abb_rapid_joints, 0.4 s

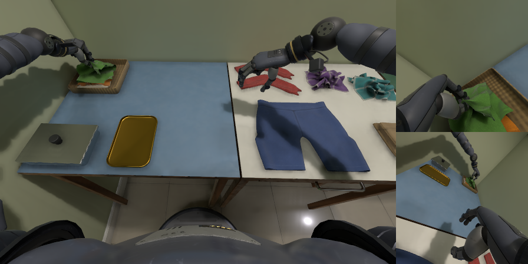R joints 99 54 -105 91 131 -51 -54, 559 -191 123, 4 13 -99, 26 96 14, 60, tips 15 9 124, 24 84 125, 6 84 125, -10 40 66, -22 39 59. L joints 93 48 -112 51 101 -27 4, 752 467 82, 22 1 -97, -97 -3 -22, 0, tips 16 -36 125, 25 -49 125, 7 -47 126, -10 -43 56, -22 -42 51. Torso joints 610. Base. Head 0 57. Camera 120 0 507, 54 0 -84, 0 -100 0
T_ROB_R: MoveAbsJ [99.4,54.4,-104.9,90.7,130.8,-50.9,-54.3], vmax, fine, tool0;
T_ROB_R: g_MoveTo 60.1;
T_ROB_R: Set_thumb [14.6,9.2,124.4];
T_ROB_R: Set_index [23.6,84.3,125.3];
T_ROB_R: Set_middle [6.3,84.3,125.2];
T_ROB_R: Set_ring [-10.0,39.9,66.0];
T_ROB_R: Set_little [-21.5,38.9,59.2];
T_ROB_L: MoveAbsJ [93.3,48.4,-112.0,50.8,100.9,-26.6,4.5], vmax, fine, tool0;
T_ROB_L: g_MoveTo 0.0;
T_ROB_L: Set_thumb [16.4,-35.6,124.6];
T_ROB_L: Set_index [24.8,-48.5,125.0];
T_ROB_L: Set_middle [7.4,-47.2,125.7];
T_ROB_L: Set_ring [-10.5,-43.2,55.8];
T_ROB_L: Set_little [-21.9,-41.6,51.0];
Set_torso [609.7];
Set_base [0.0,0.0,0.0];
Set_head [-0.1,57.3];

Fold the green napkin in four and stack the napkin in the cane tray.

T_ROB_R: g_MoveTo 60.6;
T_ROB_R: Set_thumb [14.8,8.9,124.4];
T_ROB_R: Set_index [23.6,84.5,125.3];
T_ROB_R: Set_middle [6.2,84.4,125.2];
T_ROB_R: Set_ring [-10.1,39.9,66.2];
T_ROB_R: Set_little [-21.1,39.1,59.1];
T_ROB_L: MoveAbsJ [92.7,47.4,-111.2,48.9,102.6,-30.7,2.4], vmax, fine, tool0;
T_ROB_L: g_MoveTo 0.3;
T_ROB_L: Set_thumb [17.5,-60.0,114.8];
T_ROB_L: Set_index [20.6,-38.4,120.4];
T_ROB_L: Set_middle [4.9,-36.5,119.5];
T_ROB_L: Set_ring [-10.7,-43.5,55.5];
T_ROB_L: Set_little [-21.4,-41.6,51.0];
Set_base [-0.2,0.0,0.0];
